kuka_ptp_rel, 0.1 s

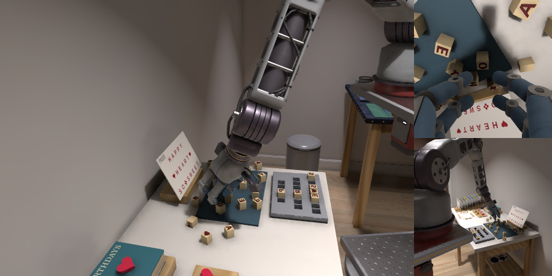R joints -32 62 90 -56 37 39, 784 231 68, 33 -37 -87, 75 66 0, 25, tips 19 -21 147, 18 21 147, -18 21 147, -18 -21 147. Torso joints 553. Base. Camera 800 862 491, 0 -92 -40, -100 3 -6

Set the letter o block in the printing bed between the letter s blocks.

PTP_REL {A1 0.04, A2 0.65, A3 -0.30, A4 -0.44, A5 -0.21, A6 0.50}
GRIP(25.2)
